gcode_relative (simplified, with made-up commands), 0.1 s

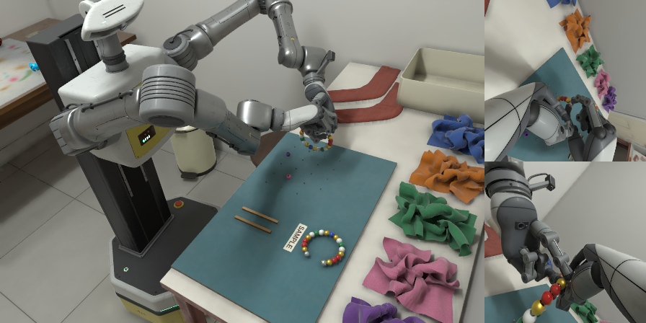R 649 131 118, 58 24 -78, 69 36 63, 2, tips 17 37 122, 19 64 124, 7 47 71, -11 44 62. L 604 138 138, 1 -100 -7, -58 -6 81, 1, tips 17 -38 134, 17 -63 135, 7 -49 68, -11 -47 60. Camera 888 -717 786, -41 64 -65, 89 45 -11

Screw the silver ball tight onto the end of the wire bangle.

T1 G91 G1 X0.1 Y0.4 Z0.6 A-4.6 B-1.7 C6.1 S4.0
T1 M100 (thumb) -0.1 -0.9 0.0
T1 M100 (index) -0.1 1.2 0.2
T2 G91 G1 X0.0 Y0.4 Z-0.1 A0.0 B0.0 C0.0 S0.0
